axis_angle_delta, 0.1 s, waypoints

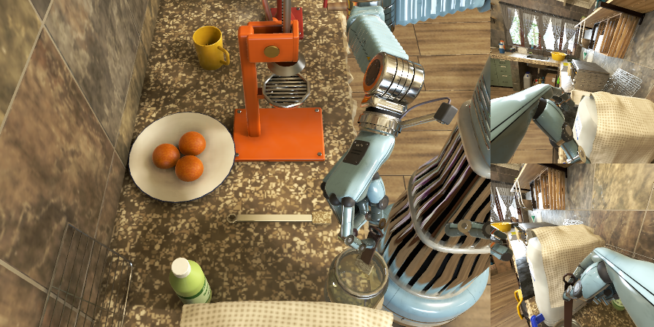R 409 357 327, -41 46 -79, 74 67 1, 0, tips 18 73 126, 19 93 127, 7 68 66, -10 65 57, -22 62 50. L 311 449 415, 74 -2 -67, 5 -99 9, 108, tips 16 -23 126, 25 -155 127, 7 -155 127, -11 -156 122, -28 -156 103. Camera 544 629 983, 8 -53 -85, -100 -4 -7

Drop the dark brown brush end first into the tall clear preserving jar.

right position: 0.7 0.7 -6.6; rotation: -0.45 0.83 -0.34 0.5; thumb: 0.0 0.7 -0.2; index: 0.1 -0.8 -0.2; middle: 0.0 0.0 0.0; ring: 0.0 0.0 0.0; little: 0.1 0.0 0.0
left position: 0.0 0.0 0.0
